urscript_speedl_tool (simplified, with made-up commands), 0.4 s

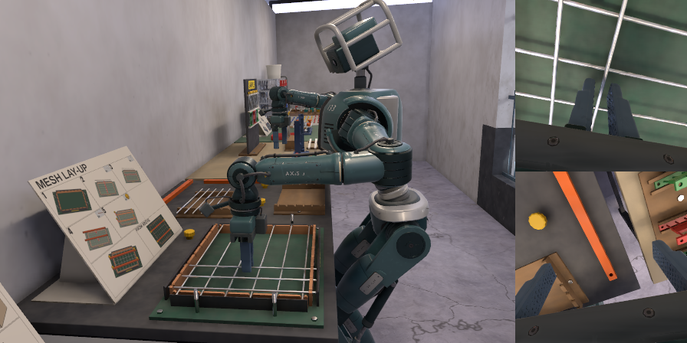R 85 275 1738, 1 100 0, 34 -1 94, 110. L -41 401 849, -1 100 0, 16 0 99, 16. Base. Camera 436, -1 22 98, 100 5 0

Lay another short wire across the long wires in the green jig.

right: speedl(in_tool([0.000, 0.000, 0.000, 0.00, 0.00, 0.00]), a=5)
right: rq_move(0)
left: speedl(in_tool([0.044, 0.116, -0.109, -0.01, -0.02, 0.34]), a=5)
left: rq_move(153)
set_base([0.000, 0.000, 0.000])
